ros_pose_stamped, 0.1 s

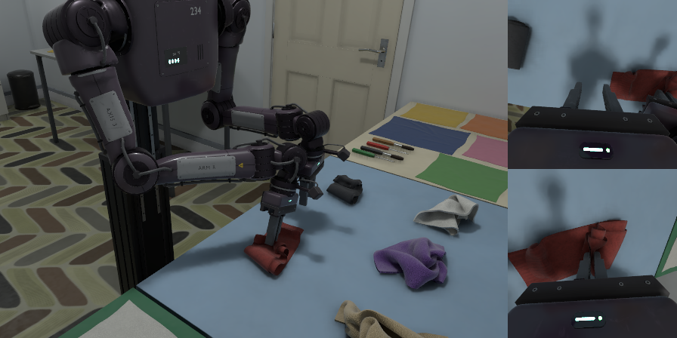R 391 11 816, 4 -38 -93, 9 -92 38, 7. L 384 186 856, 0 1 -100, 17 -98 -1, 40. Base. Camera 853 -688 1425, -53 72 -45, 80 60 2
right_pose: {position: {x: 0.3911, y: 0.0113, z: 0.8161}, orientation: {x: 0.980, y: 0.050, z: 0.011, w: 0.192}}
right_gripper: {position: 0.0069}
left_pose: {position: {x: 0.3840, y: 0.1861, z: 0.8558}, orientation: {x: -0.996, y: -0.087, z: 0.000, w: 0.003}}
left_gripper: {position: 0.0397}
base: {forward: 0.0000, left: 0.0000, turn_left: 0.000}

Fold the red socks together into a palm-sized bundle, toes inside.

right_pose: {position: {x: 0.3909, y: 0.0120, z: 0.8155}, orientation: {x: 0.980, y: 0.050, z: 0.010, w: 0.192}}
right_gripper: {position: 0.0099}
left_pose: {position: {x: 0.3840, y: 0.1863, z: 0.8563}, orientation: {x: -0.996, y: -0.085, z: 0.002, w: 0.000}}
base: {forward: -0.0001, left: 0.0002, turn_left: 0.000}
